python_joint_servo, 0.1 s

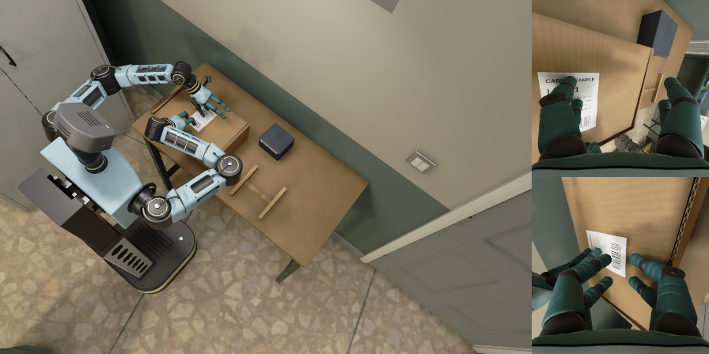R joints 86 20 -89 125 -135 101 101, 433 2 152, 67 1 -74, -74 1 -67, 22, tips 18 -19 131, 19 20 131, -19 20 131, -19 -19 131. L joints 74 22 -65 85 -96 71 -23, 544 -46 173, 16 -59 -79, 12 -79 60, 112, tips 18 66 131, 19 -66 131, -19 -65 131, -19 66 131. Torso joints 691. Base. Camera -50 -628 1486, 35 17 -92, 62 -78 10
right.servo_j([1.494, 0.343, -1.557, 2.182, -2.360, 1.761, 1.762])
right.gripper.move(0.022)
right.move_thumb(0.018, -0.019, 0.131)
right.move_index(0.019, 0.020, 0.131)
right.move_middle(-0.019, 0.020, 0.131)
right.move_ring(-0.019, -0.019, 0.131)
left.servo_j([1.297, 0.387, -1.141, 1.488, -1.672, 1.237, -0.397])
left.gripper.move(0.112)
left.move_thumb(0.018, 0.066, 0.131)
left.move_index(0.019, -0.066, 0.131)
left.move_middle(-0.019, -0.065, 0.131)
left.move_ring(-0.019, 0.066, 0.131)
torso.move(0.691)
base.move(0.000, 0.000, 0.000)

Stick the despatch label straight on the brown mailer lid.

right.servo_j([1.529, 0.424, -1.490, 2.256, -2.289, 1.788, 1.728])
right.gripper.move(0.051)
right.move_thumb(0.018, -0.038, 0.131)
right.move_index(0.019, 0.038, 0.131)
right.move_middle(-0.019, 0.038, 0.131)
right.move_ring(-0.019, -0.038, 0.131)
left.servo_j([1.290, 0.391, -1.130, 1.494, -1.661, 1.226, -0.386])
left.move_index(0.019, -0.067, 0.131)
left.move_middle(-0.019, -0.077, 0.126)
